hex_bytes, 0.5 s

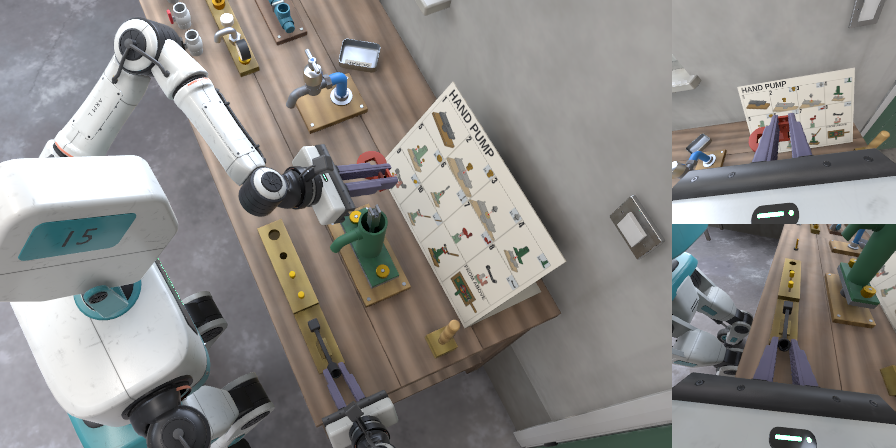R 14 1340 204, -31 64 70, 91 0 41, 22. L 100 1051 509, 79 50 35, 41 0 -91, 17. Base. Camera 1375, 1 93 37, 100 -1 0

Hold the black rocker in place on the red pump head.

800800800800800800E8D7C0B9568B800800800EF8800800800
